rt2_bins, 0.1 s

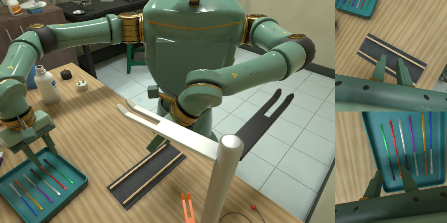R 627 -417 50, 7 12 -99, 85 -53 0, 39. L 614 -108 101, 1 -53 -85, -89 38 -25, 22. Camera 984 -57 534, -76 -3 -65, -4 100 0

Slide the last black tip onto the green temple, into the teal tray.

0 128 128 141 128 128 128 105 128 128 128 128 128 128 203
